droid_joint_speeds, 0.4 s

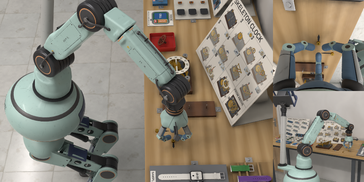R joints 38 23 91 9 57 167, 402 -313 34, 0 1 -100, -88 48 0, 22, tips 0 -19 133, 16 10 132, -16 10 132. Torso joints 148. Base. Camera 302 -1231 1315, -2 66 -75, 100 -2 -4

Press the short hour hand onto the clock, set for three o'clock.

[-0.02, 0.07, 0.05, 0.01, -0.12, 0.00, 0.85, 0.000, 0.000, 0.000, 0.000, 0.000, 0.000, 0.000, 0.000, 0.000, 0.000, 0.000, 0.000, 0.000]
